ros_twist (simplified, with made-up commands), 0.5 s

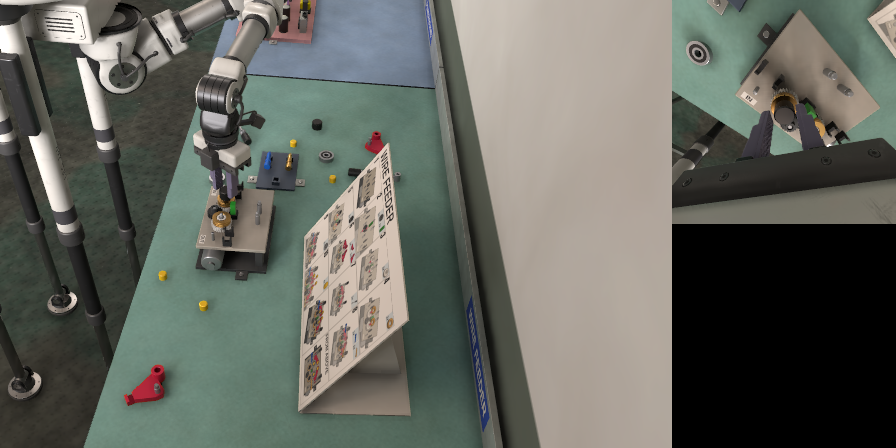R 499 -214 113, 1 1 -100, 83 -56 0, 30. Base. Camera 712 -1241 1016, 1 72 -69, 100 4 7

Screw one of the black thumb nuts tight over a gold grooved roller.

twist: {linear: {x: 0.001, y: -0.001, z: 0.001}, angular: {x: 0.03, y: 0.01, z: -2.02}}
gripper: {position: 0.020}
cmd_vel: {linear: {x: 0.000, y: 0.000}, angular: {z: 0.000}}
